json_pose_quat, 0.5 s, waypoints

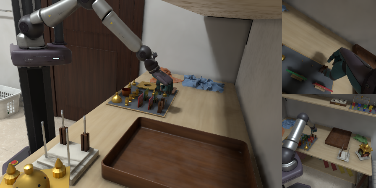R 515 542 98, -11 14 -99, 79 62 0, 17, tips 15 24 124, 15 69 126, 6 44 74, -10 40 66, -21 39 60. Camera 1263 -113 472, -77 52 -37, 53 84 8
{"arm": {"position": [0.515, 0.542, 0.098], "rotation": [0.077, -0.435, -0.896, -0.038], "gripper": 0.017, "thumb": [0.015, 0.024, 0.124], "index": [0.015, 0.069, 0.126], "middle": [0.006, 0.044, 0.074], "ring": [-0.010, 0.040, 0.066], "little": [-0.021, 0.039, 0.060]}}

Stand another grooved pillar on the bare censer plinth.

{"arm": {"position": [0.515, 0.542, 0.066], "ring": [-0.010, 0.040, 0.065]}}
